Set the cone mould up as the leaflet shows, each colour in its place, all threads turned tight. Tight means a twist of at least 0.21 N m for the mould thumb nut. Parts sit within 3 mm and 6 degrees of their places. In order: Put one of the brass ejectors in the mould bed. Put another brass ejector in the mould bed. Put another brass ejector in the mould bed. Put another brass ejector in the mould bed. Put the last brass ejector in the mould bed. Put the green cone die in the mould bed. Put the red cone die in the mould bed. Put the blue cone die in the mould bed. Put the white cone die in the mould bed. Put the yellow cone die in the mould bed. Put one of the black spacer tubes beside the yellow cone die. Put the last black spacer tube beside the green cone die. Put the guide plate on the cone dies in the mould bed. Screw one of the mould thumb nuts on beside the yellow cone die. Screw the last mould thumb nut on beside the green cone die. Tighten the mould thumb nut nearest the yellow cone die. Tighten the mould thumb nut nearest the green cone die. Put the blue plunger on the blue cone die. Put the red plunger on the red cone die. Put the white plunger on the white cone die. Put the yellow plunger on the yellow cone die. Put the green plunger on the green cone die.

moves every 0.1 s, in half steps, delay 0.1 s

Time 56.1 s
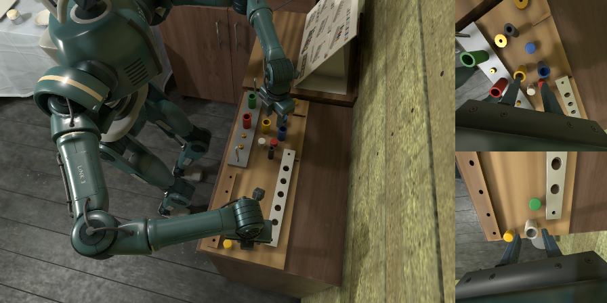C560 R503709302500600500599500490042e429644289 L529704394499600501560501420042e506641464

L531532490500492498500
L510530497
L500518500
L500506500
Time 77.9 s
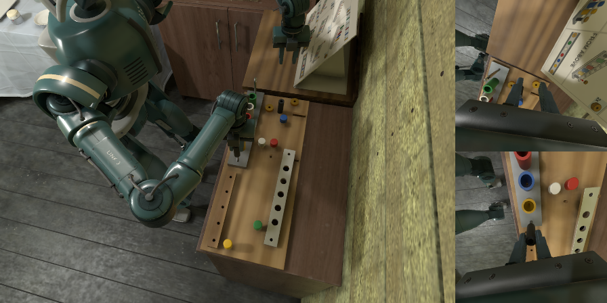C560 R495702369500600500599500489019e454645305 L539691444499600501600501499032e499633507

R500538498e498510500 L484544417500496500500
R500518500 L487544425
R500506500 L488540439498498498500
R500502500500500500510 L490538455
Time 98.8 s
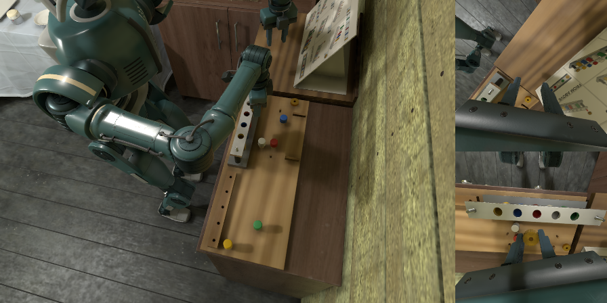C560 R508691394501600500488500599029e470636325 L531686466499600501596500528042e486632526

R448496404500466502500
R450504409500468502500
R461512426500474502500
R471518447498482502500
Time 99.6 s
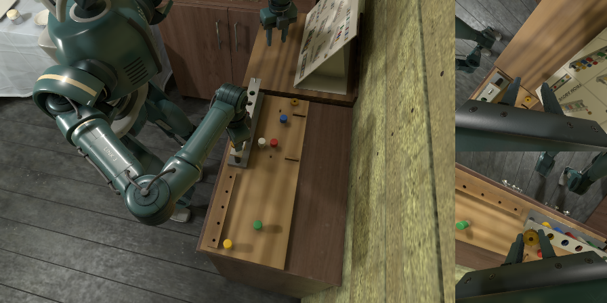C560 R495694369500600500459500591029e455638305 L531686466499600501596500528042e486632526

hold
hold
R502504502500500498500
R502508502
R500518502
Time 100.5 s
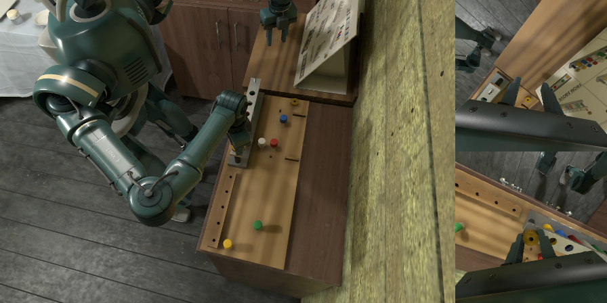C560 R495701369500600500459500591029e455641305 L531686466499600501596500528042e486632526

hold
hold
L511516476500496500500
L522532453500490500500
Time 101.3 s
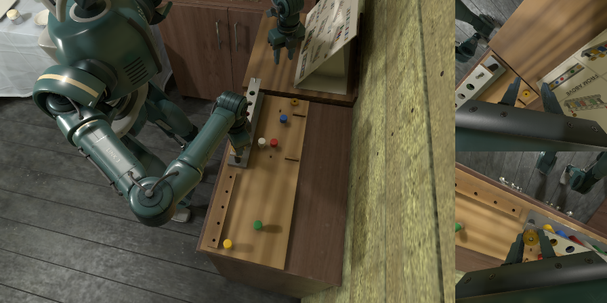C560 R495701369500600500459500591029e455641305 L538696451499600501592501538042e494635514

L538564417500484498500
L537568421500484498500
L530564436500486498500
L522558453500490498500
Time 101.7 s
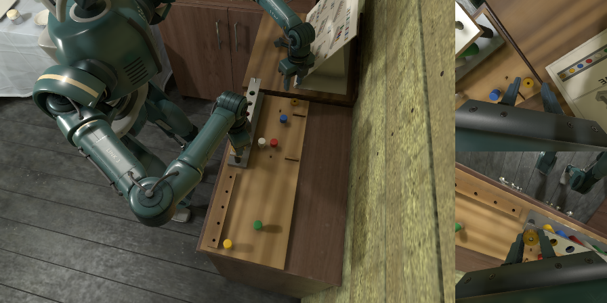C560 R495701369500600500459500591029e455641305 L545710434499600501587501549042e502642496

L513546474
L505534491
L502518500498500500500
hold
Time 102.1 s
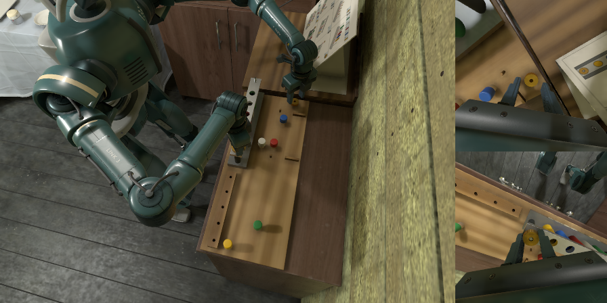C560 R495701369500600500459500591029e455641305 L548719429499600501585500552042e504648487

L500500500
hold
R500504500502508500500 L500502500
R500504500502546500500 L500516502
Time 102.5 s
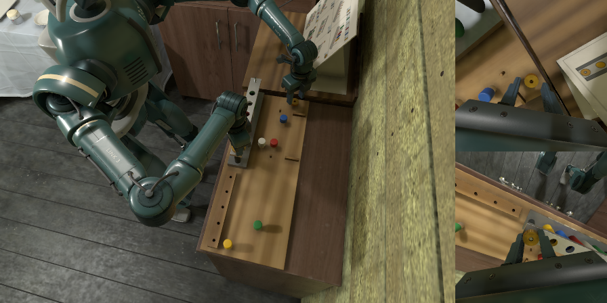C560 R495701369501600500461500592029e455641305 L548719429499600500585501552042e504648487

R500504500500588500500 L500530502
R500502500500610502500 L500530500
R500502500502614502500 L500520500500500500460
R500502500502616500500 L502510500500500500460
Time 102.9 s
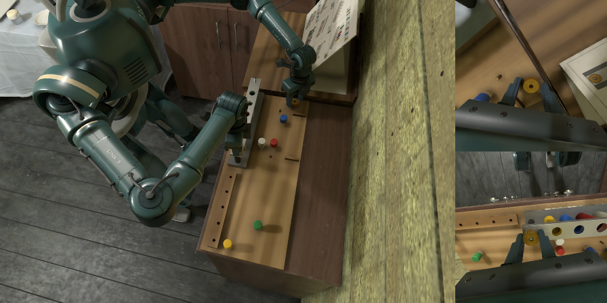C560 R495701369500600500530500595029e455643305 L548725429499600500585501552036e503650486

R500502500500616500500 L502502500500500500464
R500502500500614500500e500502500
R500502500502614500500
R500502500502614500500
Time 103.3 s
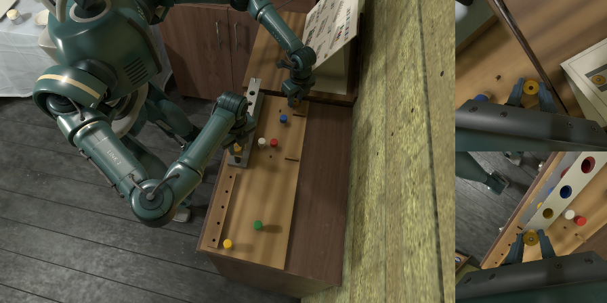C560 R495701369500600500587500550029e455644305 L548725429499600500585501552029e503650486

R500502500500614500500 L500496500
R500502500500614500500 L498482500e503480506
R500502500500614500500 L494462501500498500500e502474514
R500502500500612500500 L477444507500492500500
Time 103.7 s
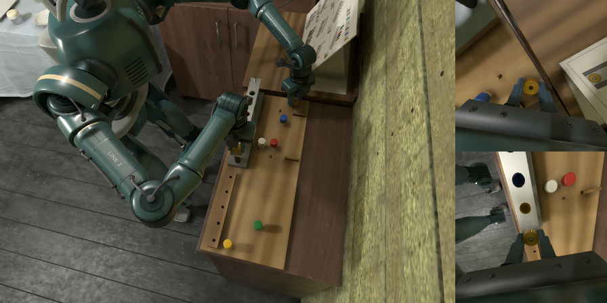C560 R495701369500600500595500469029e454646305 L548723429499600500585500552029e504649486

R500502500500614500500 L457432511500486500500
R500502500500614498500 L439426516500482500500
R500502500500614500500 L426422517500478502500
R500502500502612500500 L418426520500474502500
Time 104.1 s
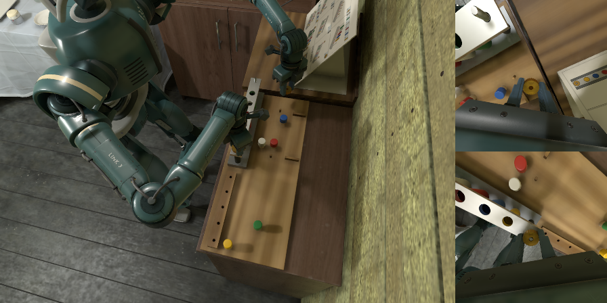C560 R495701369500600500533500405029e454649306 L535706432500600500578500563029e502640499

R500502500500614500500 L414428521502472502500
R500502500500616500500 L416442521502474502500
R500502500500614500500e498506500 L424456518500476502500
R500502498500614500500 L437476516500480502500
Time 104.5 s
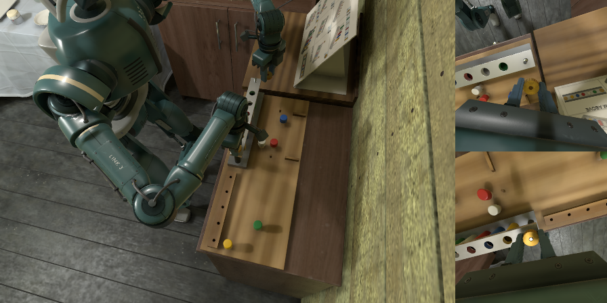C560 R495701369500600500451500413029e454651306 L518693437500600500565500576029e498635509

R500502498500612500500 L453498512500486502500
R500502498500614500500 L474516505500492500500
R500502498500614500500 L492524501
R500502498500614500500 L500518500
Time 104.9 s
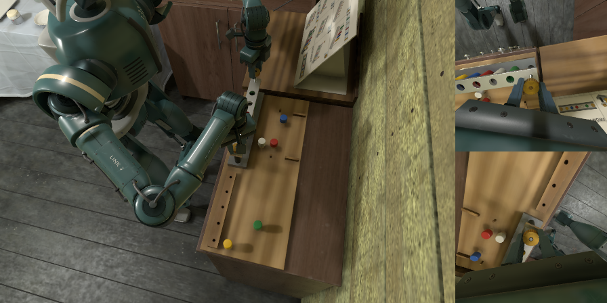C560 R495701369500600500406500467029e453653306 L512694438500600500559500581029e496635511

R500502498500606500510
R500502498500566500509
R500500500500526500500
hold
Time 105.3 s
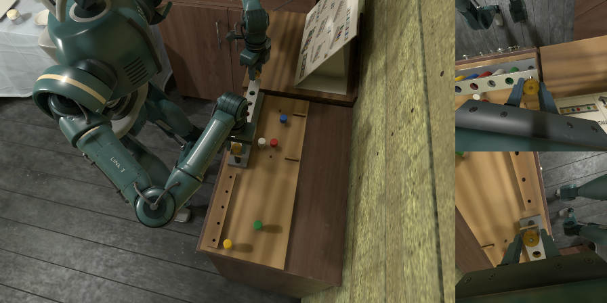C560 R495702369500600500404500527038e453656307 L512696438500600501559500581029e496636511

hold
hold
L500506500
L500512500
L498522500
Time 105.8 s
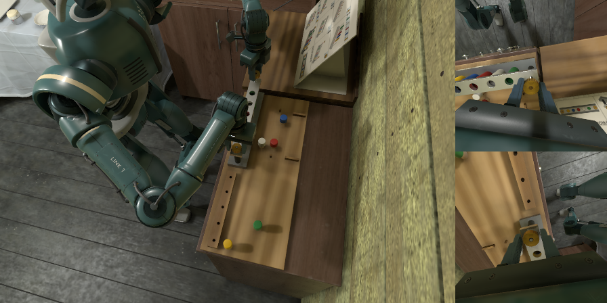C560 R495701369500600500404500528038e453656307 L512697438500600501559500581029e496636511

L498528500
L500524500
L502512498
L500504500
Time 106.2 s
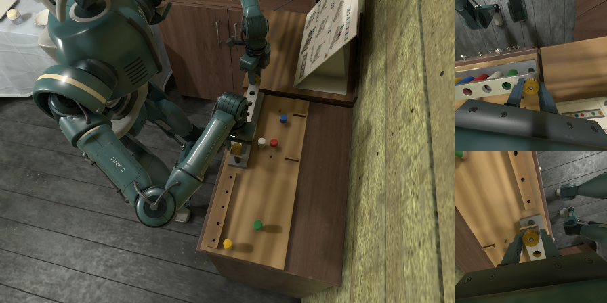C560 R495701369500600500404500527038e453656307 L512701438500600501559500581029e496639511

hold
hold
R500500500500454500500 L500502500500528500500
R500500500500408500500 L500502500500558500500e502490498
R502500500500388500500e501480492 L500502500500572500500
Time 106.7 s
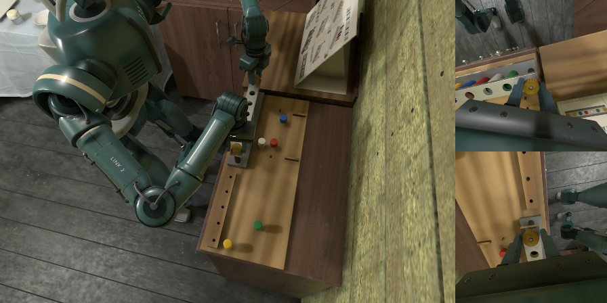C560 R495701369500600500400500505038e453656307 L512701438500600501569500572029e496639511

R500500500500388500500 L500502498500574500500
R500500500500386500500 L500502498500574500500
R500500502500388500500 L500502498500572500500
R502500500500388500500 L500502498500572500500
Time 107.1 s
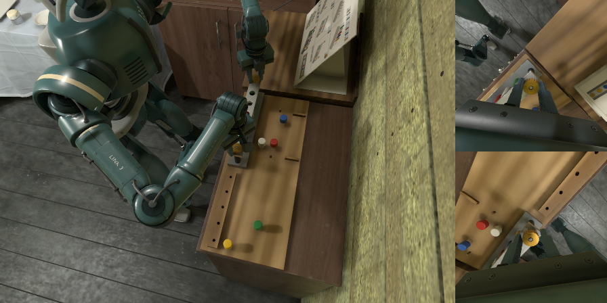C560 R495701369500600500428500430038e453652306 L512701438500600501596500526029e496637511

R500500500500386500500 L500502498500572500500
R500500500500386500500 L500502498500572500500
R500500500500388500500 L500502498500572500500
R500500498500386500500 L500502498500574500500
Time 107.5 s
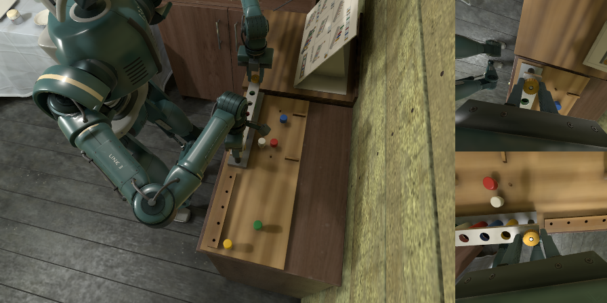C560 R495701369500600500503500400038e454650306 L512701438500600501597500474029e496637511

R500500498500388500500 L500502498500572500500
R500500500500386500500 L498502498500572500500
R500500500500386500500e504484500 L498502498500572500500e500492496
R502500500500388500500 L498502498500572502500
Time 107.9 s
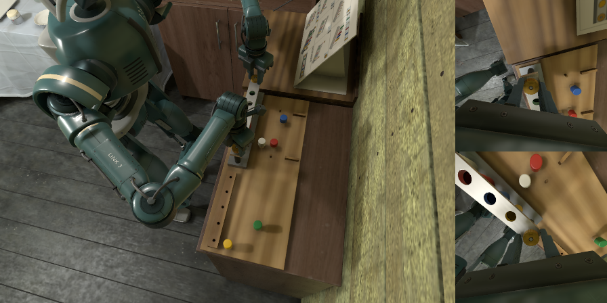C560 R495701369500600500576500435038e454648305 L512701438500600500570500429029e496637511

R500500500500386500500 L498502498500572502500
R500500500500386500500 L498502500500572500500
R500500500500388498500 L498502500500574500500
R500500500500388500500 L498502500500572502500
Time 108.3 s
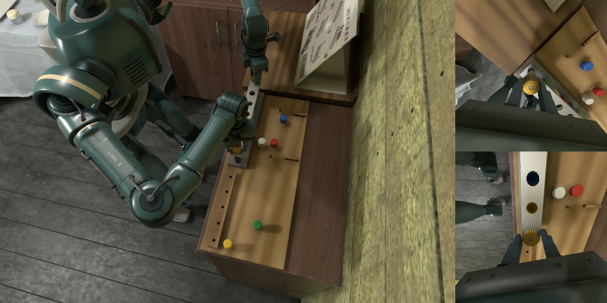C560 R495701369501600500597499523038e454645305 L512701438500600500518500402029e496636511

R500500500498388500500 L498502500500572502500
R500500500498388500500 L498502500500572500500
R500500500500386500500 L498502500500572500500e501494496
R500500500500386500500 L498502500502572500500
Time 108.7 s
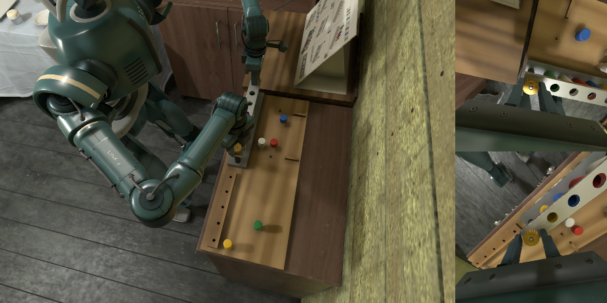C560 R495701369500600500559500581038e454644305 L512701438500600500472500404029e496636511

R500500500500386500500 L498502500502572500500
R500500500500386500500 L498502500500572500500
R500500500500386500500 L498502500500574500500
R500500500498388500500 L498502500500572500500
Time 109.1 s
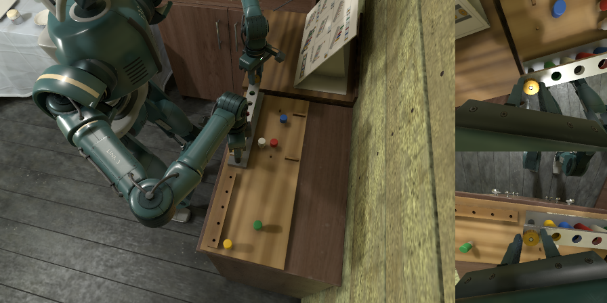C560 R495701369500600501479499598038e455643305 L512701438500600500427500431029e497635511

R500500500498394500500e502484498 L498502500500568502500
R500498500500434500500 L498502500500542500500
R500498500500476500500 L498502500500516500500
R500500500
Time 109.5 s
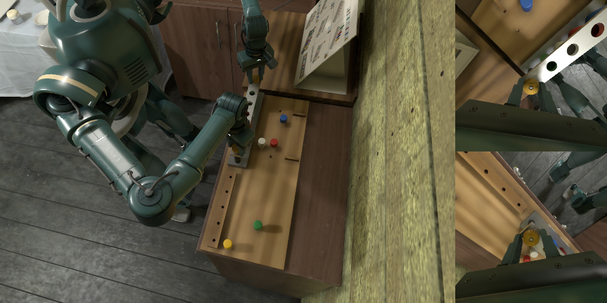C560 R495701369500600500427500568038e455640305 L512701438500600500407500464029e497635511

R500500500500500500462 L498502500502500500510
L498502500502498500509
L500502500500498500500
hold
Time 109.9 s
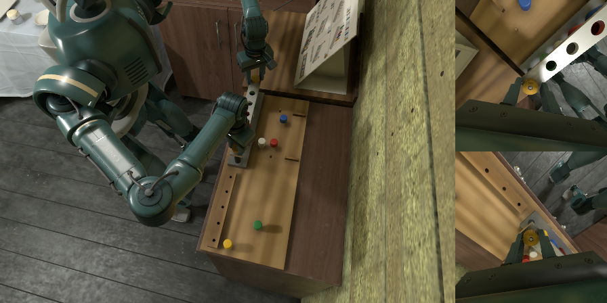C560 R495701369500600500427500568029e455640305 L511702438500600501407500464038e497635510

hold
hold
R500500500500546500500 L500498500500454500500e500492502
R500500500500592500500 L500498500500408500500
R500500500500612500500 L500500500500386500500
